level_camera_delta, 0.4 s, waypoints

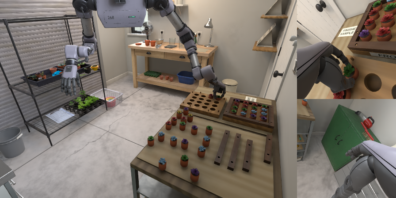R -434 408 919, -1 100 0, 6 0 -100, 96, tips 15 -12 123, 26 105 124, 5 106 125, -16 106 122, -40 102 103. L 484 568 1094, 0 100 0, -95 0 -31, 16, tips 15 -25 124, 22 -68 125, 5 -45 63, -12 -43 56, -28 -41 51. Base. Camera 622, -1 46 89, 100 2 0

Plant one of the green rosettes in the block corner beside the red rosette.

R500500500 L500501500500500500503t499501500i500498500m500500500r500500500l500501500 B500500500
